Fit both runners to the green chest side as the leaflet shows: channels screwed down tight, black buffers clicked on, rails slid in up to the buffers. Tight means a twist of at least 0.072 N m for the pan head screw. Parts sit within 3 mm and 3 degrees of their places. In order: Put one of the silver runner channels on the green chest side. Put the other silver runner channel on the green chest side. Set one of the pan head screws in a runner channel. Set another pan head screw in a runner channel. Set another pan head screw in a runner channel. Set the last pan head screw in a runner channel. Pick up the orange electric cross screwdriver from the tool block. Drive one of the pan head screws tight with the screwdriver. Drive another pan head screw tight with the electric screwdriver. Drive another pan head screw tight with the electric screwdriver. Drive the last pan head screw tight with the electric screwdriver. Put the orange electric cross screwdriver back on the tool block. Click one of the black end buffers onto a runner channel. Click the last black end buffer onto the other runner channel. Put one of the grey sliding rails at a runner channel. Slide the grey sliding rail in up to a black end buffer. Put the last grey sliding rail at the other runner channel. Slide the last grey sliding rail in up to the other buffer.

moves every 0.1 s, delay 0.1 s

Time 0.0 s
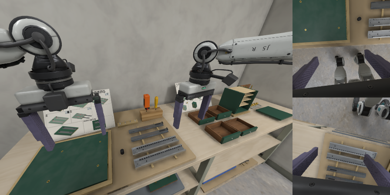C525 R546568332500600500409500459128e606497286 L449562304500600500591500541128e400511250 E476526

hold
R500497500 L500497500
R500490500e500491500 L500490500e500491500
R500482500e500482500 L500482500e500482500
R500478500e500478500 L500478500e500478500
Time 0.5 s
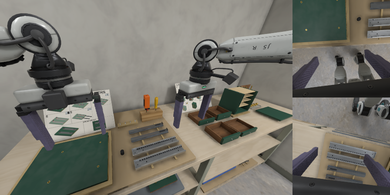C525 R546567332500600500409500459128e605497286 L449561304500600500591500541128e400510250 E476526

R500480500e500479500 L500480500e500479500
R500485500e500482501 L500485500e499483500
R500493500 L500493500e499491500
hold
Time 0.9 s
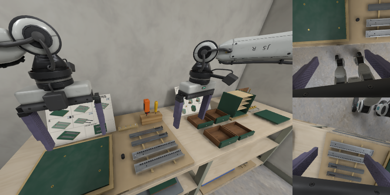C525 R546568332500600500409500460128e605497286 L449562304500600500591500541128e400511250 E476526

hold
hold
hold
hold
B500500504
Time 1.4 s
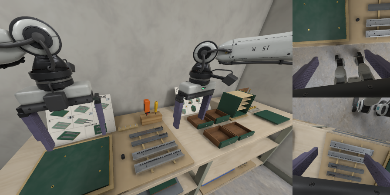C525 R546568332500600500409500460128e606497286 L449562304500600500591500541128e400511250 E476526

B500500512
B500500522
R499500500 B500500532
L499500499 B500500540
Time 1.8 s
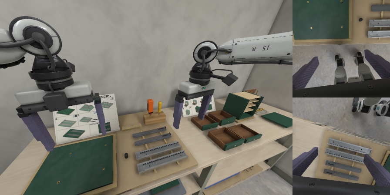C525 R546568332500600500409500459128e605497286 L449562304500600500591500541128e400511250 E476526

R499500500 B500500548
B500500555
L499500500 B500500562
B500500567
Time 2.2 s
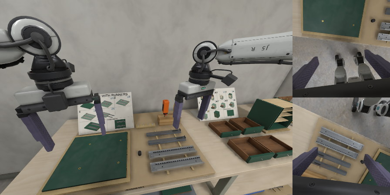C525 R546568332500600500409500459128e607497284 L449562304500600500591500541128e401511252 E476526

R499500500 B500500571
B500500575
B500500578
B500500579
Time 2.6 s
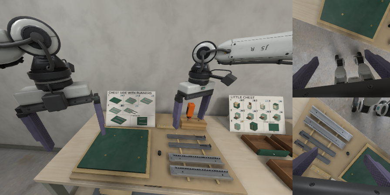C525 R545568332500600500409500459128e607497283 L449562304500600500591500541128e401511253 E476526

B500500578
B500500577
B500500574
B500500571
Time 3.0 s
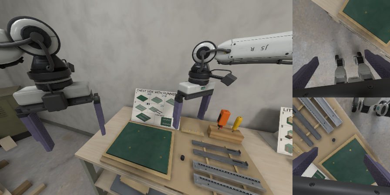C525 R545568332500600500409500459128e605497287 L449562304500600500591500541128e399511249 E476526

B500500567
B500500561
B500500554
R501500500 B500500547
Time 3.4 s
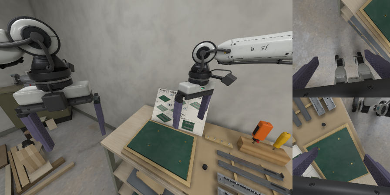C525 R545568332500600500409500460128e605497287 L449562304500600500591500541128e400511249 E476526

B500500540
B500500531
R501500500 L501500500 B500500521
B500500512
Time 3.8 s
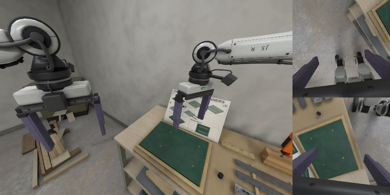C525 R546568332500600500409500460128e605497286 L449562304500600500591500541128e400511249 E476526

L501500501 B501500502
R501500500 B505500488
B512500472
R501501501 L501500501 B519499458
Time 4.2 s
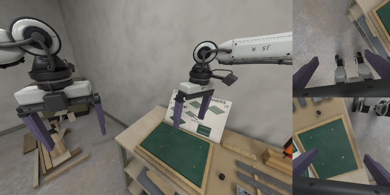C525 R546568332500600500409500460128e606497287 L449562304500600500591500541128e400511250 E476526

B524499447
L501500502 B527499438
R501500499 L501500501 B529498433
B530498433
